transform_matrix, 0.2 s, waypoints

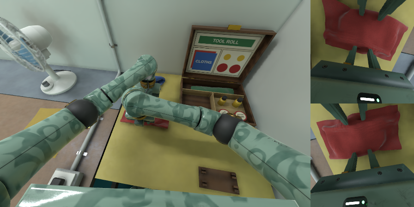R 413 69 821, 20 -2 -98, -10 -100 0, 33. L 510 60 816, -22 2 -98, 9 100 0, 33. Base. Head 3 54. Camera 153 4 1328, 58 3 -81, 5 -100 0
right matrix: 0.974 -0.098 0.205 0.413 -0.096 -0.995 -0.020 0.069 0.206 0.000 -0.979 0.821; gripper: 0.033
left matrix: -0.972 0.094 -0.217 0.510 0.092 0.996 0.022 0.060 0.219 0.001 -0.976 0.816; gripper: 0.033
base: 0.000 0.000 0.000
head: 0.051 0.949

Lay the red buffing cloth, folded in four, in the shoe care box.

right matrix: 0.974 -0.098 0.205 0.409 -0.096 -0.995 -0.021 0.069 0.206 0.001 -0.979 0.809; gripper: 0.035
left matrix: -0.972 0.094 -0.217 0.514 0.091 0.996 0.022 0.060 0.218 0.001 -0.976 0.805; gripper: 0.036
head: 0.053 0.949
